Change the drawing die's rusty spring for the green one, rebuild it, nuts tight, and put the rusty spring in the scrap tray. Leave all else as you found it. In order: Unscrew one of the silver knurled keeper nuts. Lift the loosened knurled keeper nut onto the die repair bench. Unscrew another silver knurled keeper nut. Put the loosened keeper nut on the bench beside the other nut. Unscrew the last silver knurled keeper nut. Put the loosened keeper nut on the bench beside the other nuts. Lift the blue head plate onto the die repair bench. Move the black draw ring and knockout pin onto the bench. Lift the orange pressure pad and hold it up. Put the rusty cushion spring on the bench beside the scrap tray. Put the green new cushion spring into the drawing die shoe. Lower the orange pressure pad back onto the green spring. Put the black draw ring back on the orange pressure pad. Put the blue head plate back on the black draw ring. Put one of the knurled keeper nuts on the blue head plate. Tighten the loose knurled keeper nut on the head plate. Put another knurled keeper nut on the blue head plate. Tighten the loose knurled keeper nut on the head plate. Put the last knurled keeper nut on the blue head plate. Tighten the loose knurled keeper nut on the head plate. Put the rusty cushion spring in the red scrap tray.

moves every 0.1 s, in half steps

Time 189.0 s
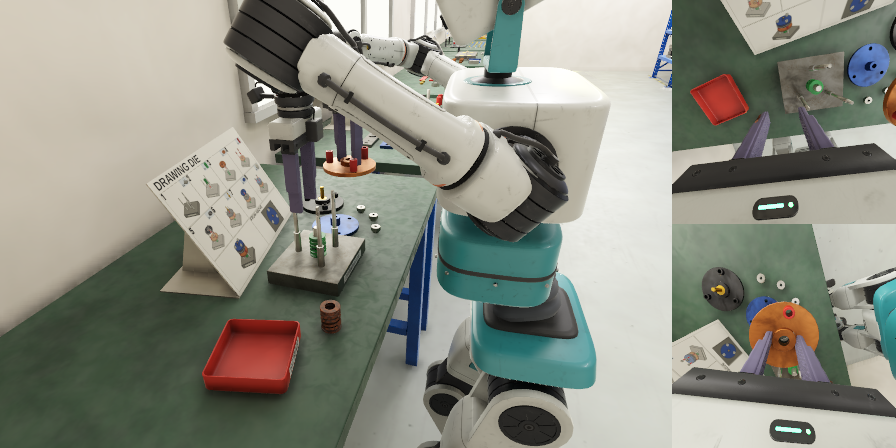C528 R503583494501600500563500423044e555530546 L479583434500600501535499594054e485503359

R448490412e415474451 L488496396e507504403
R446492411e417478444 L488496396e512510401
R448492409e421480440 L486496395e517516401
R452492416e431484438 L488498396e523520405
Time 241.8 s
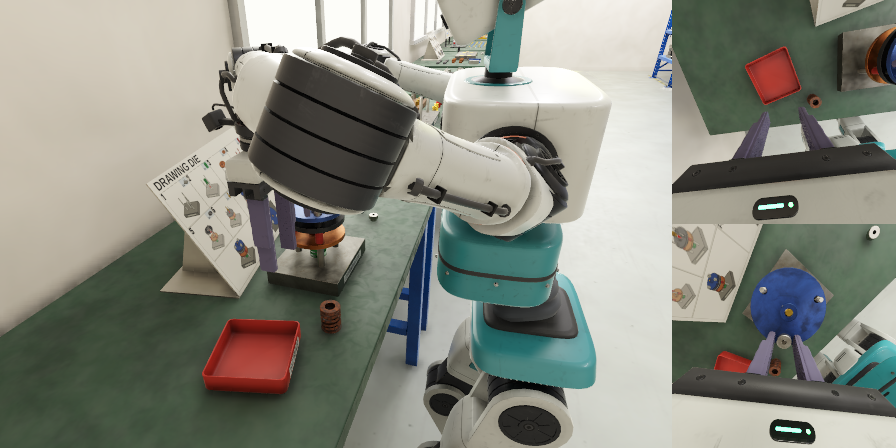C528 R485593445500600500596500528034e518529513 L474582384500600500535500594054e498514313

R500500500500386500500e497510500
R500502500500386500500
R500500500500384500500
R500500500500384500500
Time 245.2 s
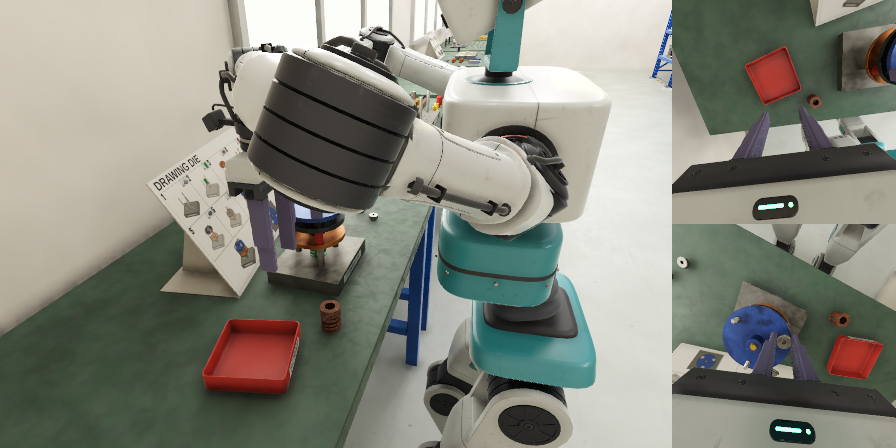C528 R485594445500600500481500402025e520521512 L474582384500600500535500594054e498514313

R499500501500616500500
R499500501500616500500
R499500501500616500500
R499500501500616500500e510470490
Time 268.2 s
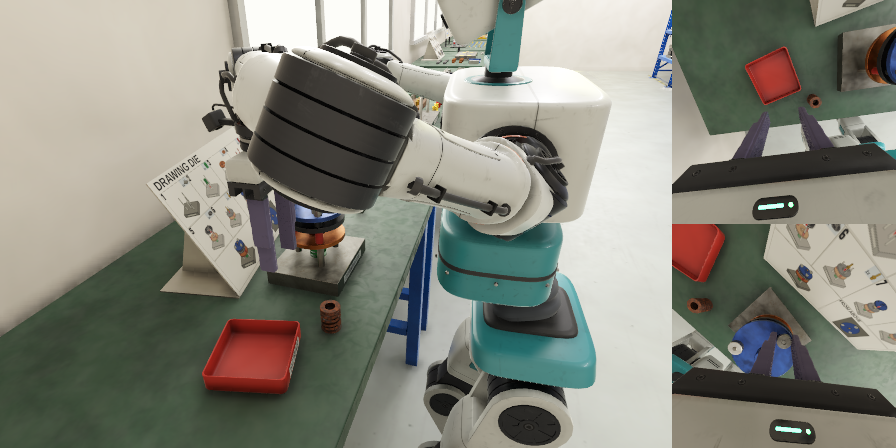C528 R471593463500600500463499593025e521532519 L474582384500600500535500594054e498514313

hold
hold
hold
R500500500500548500500e501490499
R500500500500598500500
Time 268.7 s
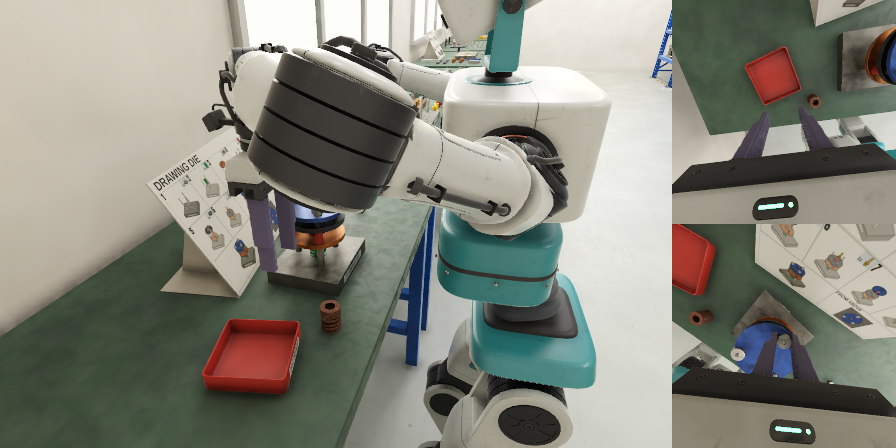C528 R471593463500600500487500599025e521531518 L474582384500600500535500594054e498514313

R500500500500616500500
R500500500500616500500e503486497
R500500500500616500500
R500500500500616500500
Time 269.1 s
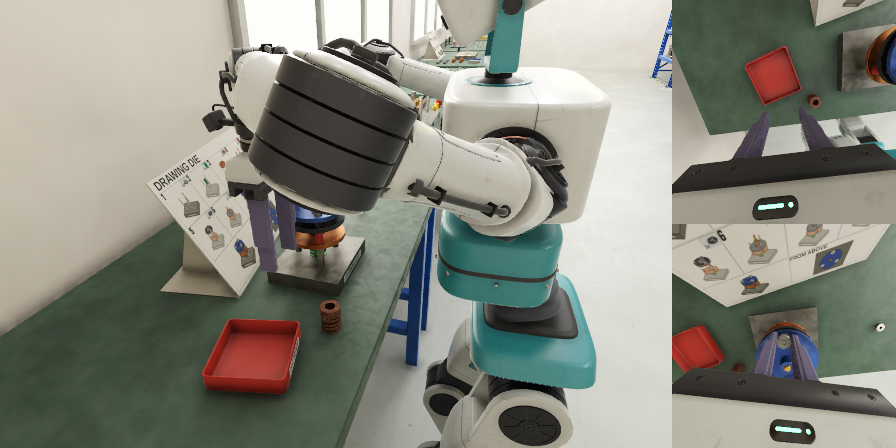C528 R471593463500600500568500573025e521528518 L474582384500600500535500594054e498514313

R500500500500616500500
R500500500500616500500e504482499
R500500500500616500500
R500500500500616500500
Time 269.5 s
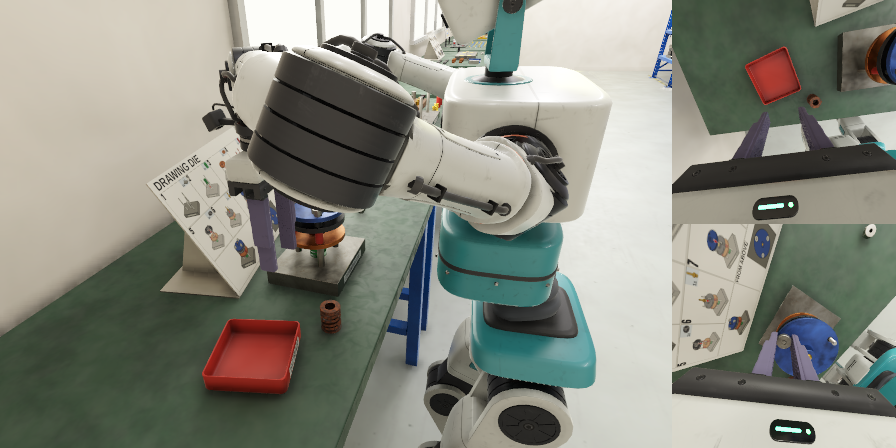C528 R471593463500600500600500494025e522525517 L474582384500600500535500594054e498514313

R500500500500616500500
R500500500500616500500e506478495
R500500500500616500500
R500500500500616500500
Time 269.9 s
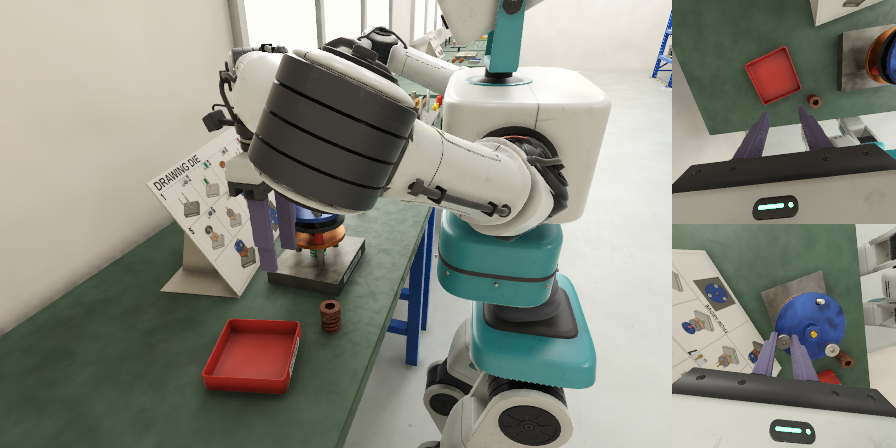C528 R471593463500600500559500419025e523521517 L474582384500600500535500594054e498514313

R500500500500616500500
R500500500500616500500
R500500500500616500500e505476490
R500500500500616500500
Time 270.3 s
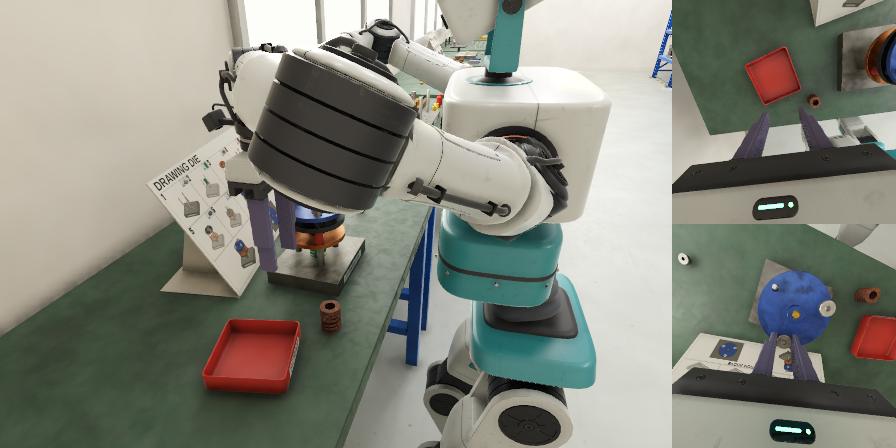C528 R471593463500600500475500403025e524517515 L474582384500600500535500594054e498514313

R500500500501616499500
R500500500501616499500
R500500500500616500500
R500500500500616500500e506472483
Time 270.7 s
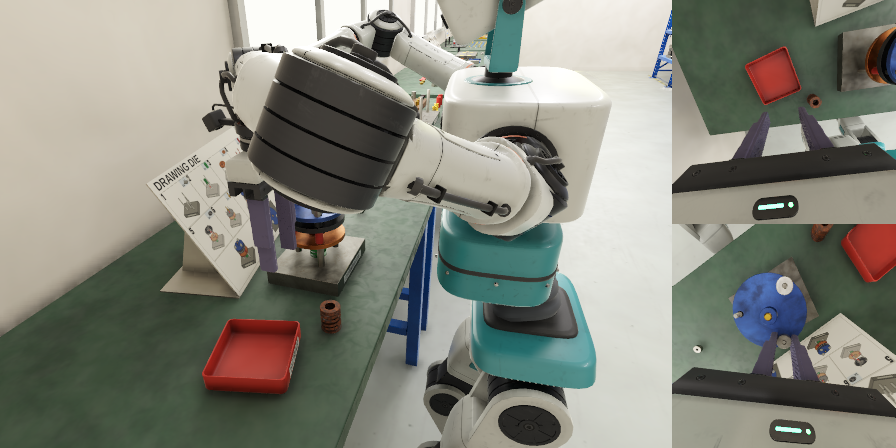C528 R471593463500600500410500457025e525512513 L474582384500600500535500594054e498514313

R500500500501616499500
R500500500501608499510
R500500500500568500508
R500500500500524500500
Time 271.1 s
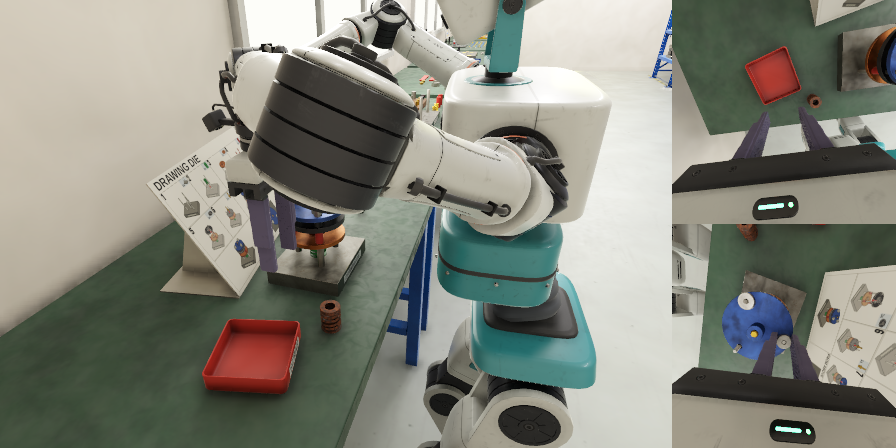C528 R471593463500600500402500519033e527507510 L474582384500600500535500594054e498514313

hold
R500500500501492499500
R500500500501450499500
R500500500500406500500
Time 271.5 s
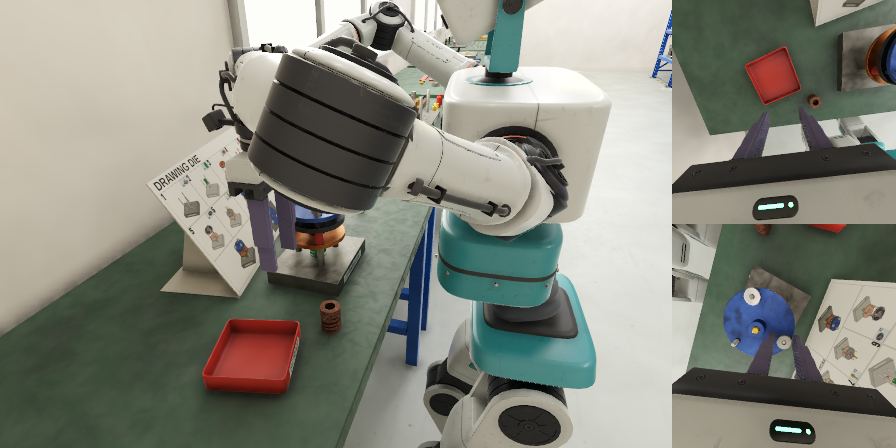C528 R471593463500600500400500494033e526508510 L474582384500600500535500594054e498514313

R499502501500388500500
R499500501500384500500
R500500500500384500500e495520513
R500500500500384500500
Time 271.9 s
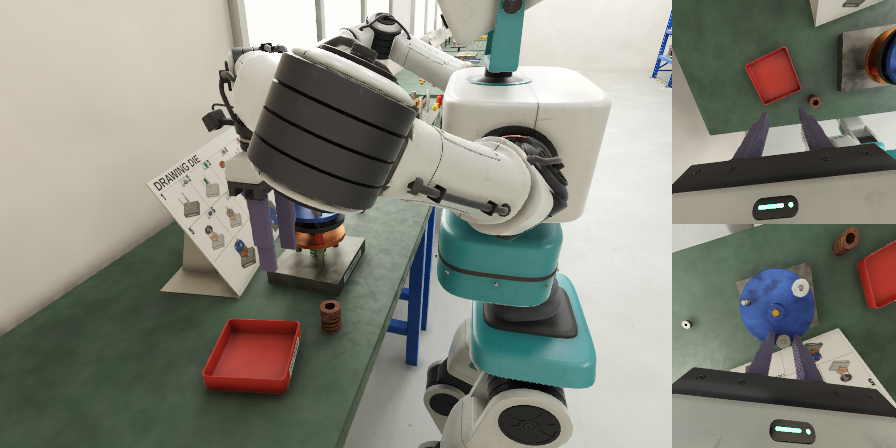C528 R471593463500600500432500426033e524514513 L474582384500600500535500594054e498514313

R500500500500384500500
R500502500500384500500
R500500500500384500500
R500500500499386499500e498516507
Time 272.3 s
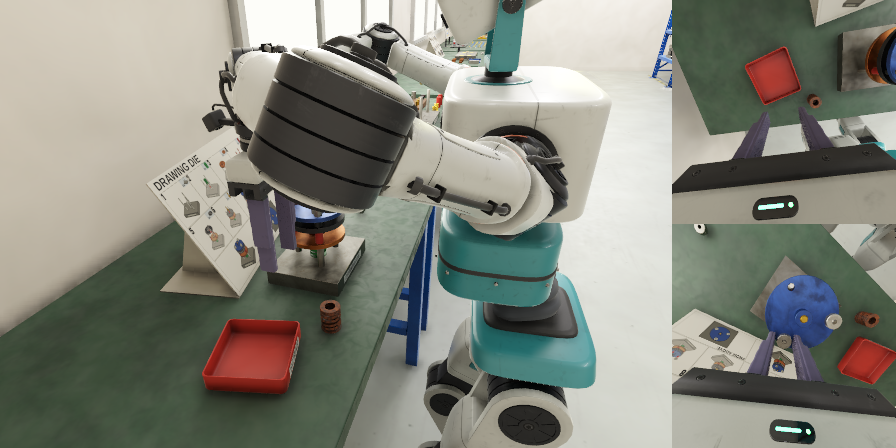C528 R471593463500600501514501401033e523519516 L474582384500600500535500594054e498514313

R500500500499386499500
R500500500500384500500
R500500500500384500500
R500500500500384500500
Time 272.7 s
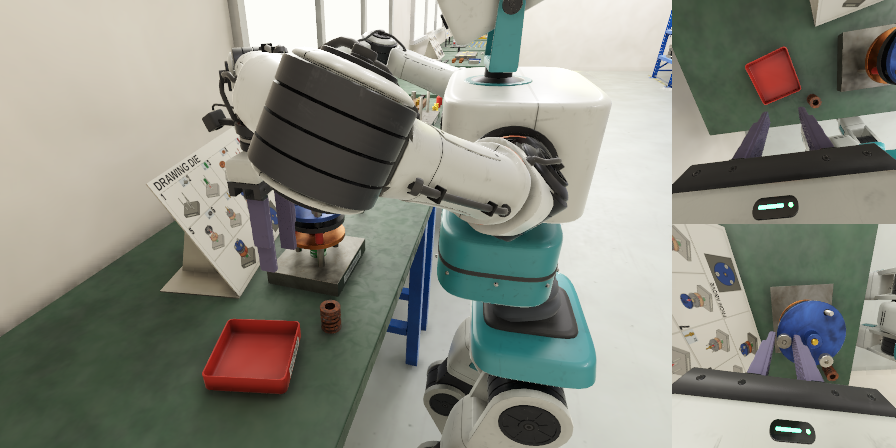C528 R471593463500600500590500457033e522523517 L474582384500600500535500594054e498514313

R500500500500384500500e498512504
R501500499500384500500
R500500500500384500500
R500502500500384500500
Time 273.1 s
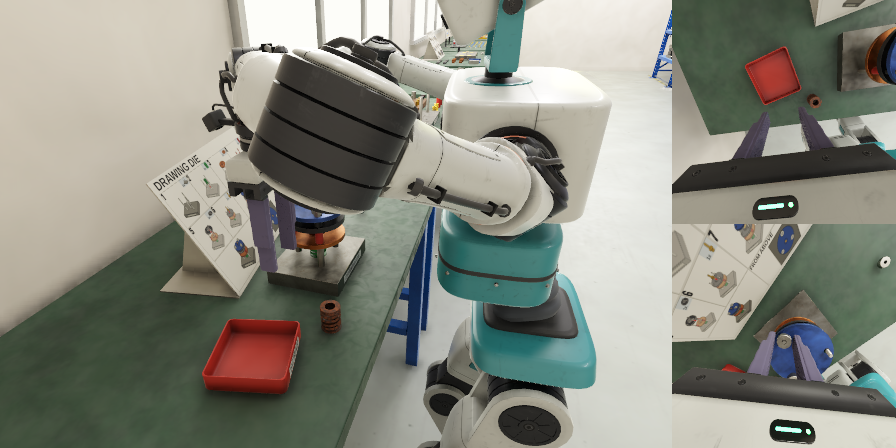C528 R471593463500600500591500542033e522526518 L474582384500600500535500594054e498514313

R500500500500384500500
R500500500501384499500e497510500
R500500500500386500500
R500502500500386500500
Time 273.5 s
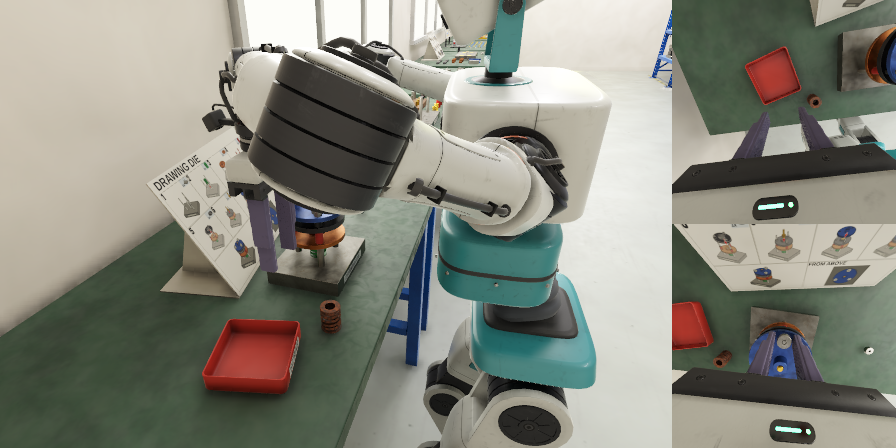C528 R471593463500600500526500597033e521529518 L474582384500600500535500594054e498514313

R500500500500384500500
R500500500500392500467
R500500500501432499500
R500500500501474499500
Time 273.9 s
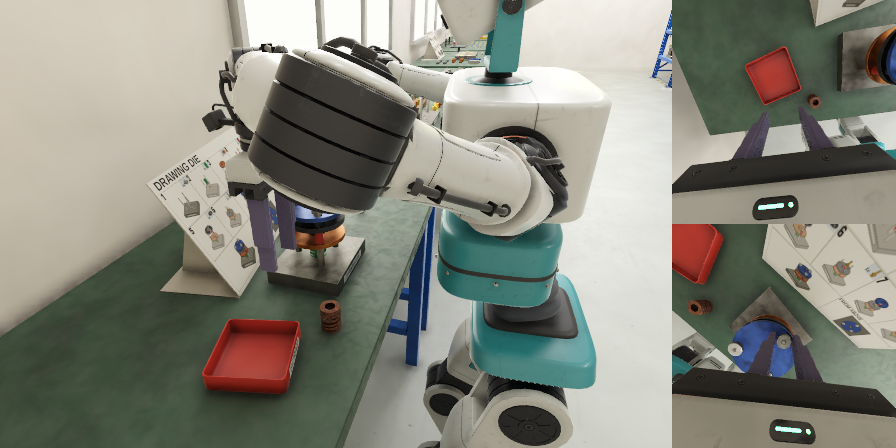C528 R471593463500600500463500593025e521532519 L474582384500600500535500594054e498514313

hold
R500500500
hold
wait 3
R500500500500548500500e503488500
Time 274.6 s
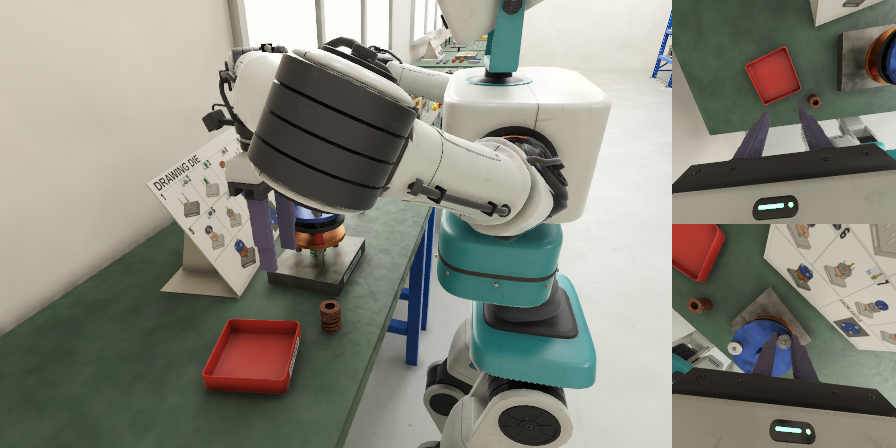C528 R471593463500600500467500594025e520532518 L474582384500600500535500594054e498514313

R500500500500598500500
R500500500500616500500
R500500500500616500500
R500500500501616501500
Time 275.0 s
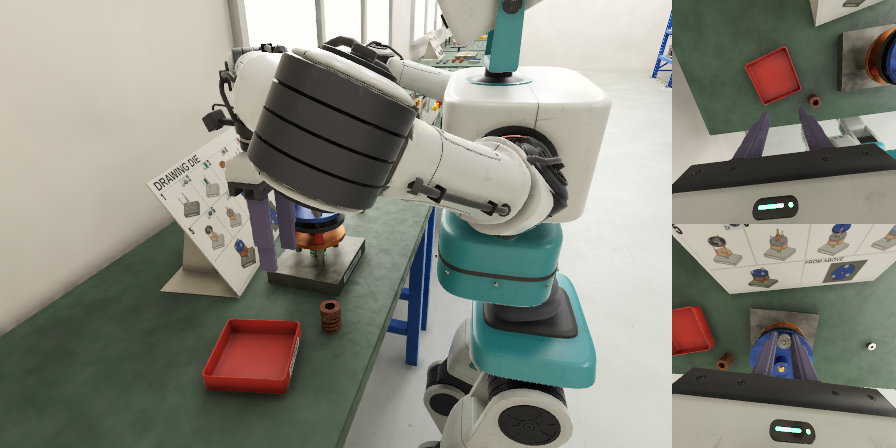C528 R471593463500600500550500586025e521530518 L474582384500600500535500594054e498514313

R500500500500616500500e503482497
R500500500500616500500
R500500500500616500500
R500500500500616500500
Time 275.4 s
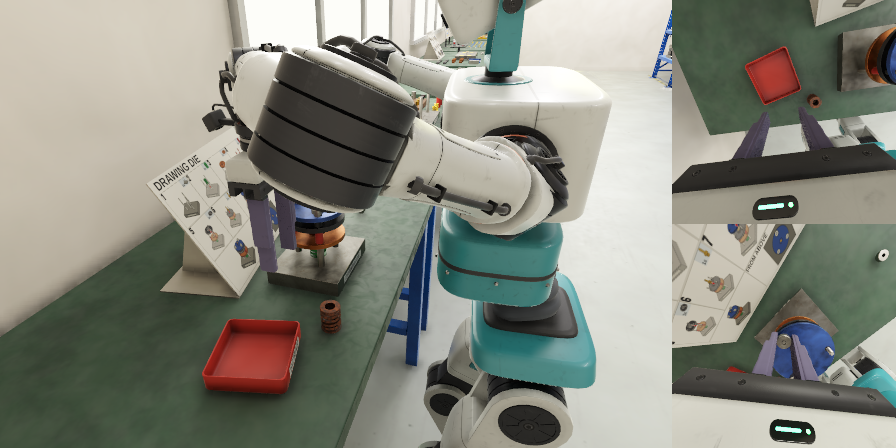C528 R471593463500600500599500516025e522526518 L474582384500600500535500594054e498514313

R500500500500616500500e503482494
R500500500500616500500
R500500500500616500500
R500500500500616500500
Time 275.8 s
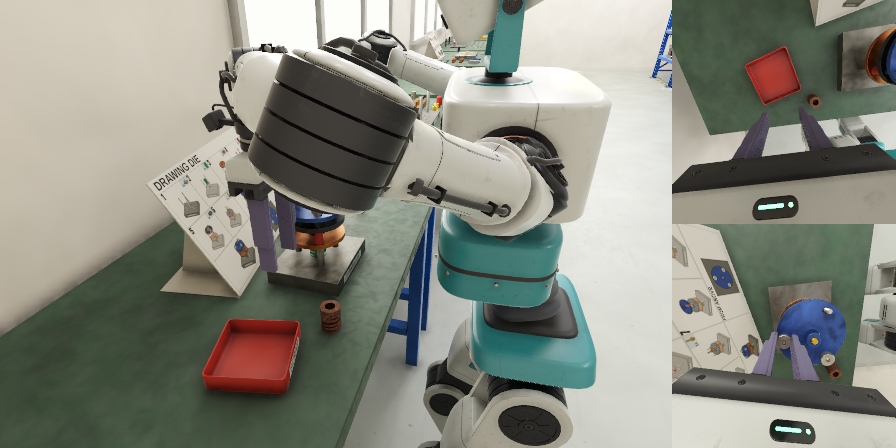C528 R471593463500600500582500443025e523523517 L474582384500600500535500594054e498514313

R500500500500616500500e503478492
R500500500500616500500
R500500500500616500500
R500500500500616500500
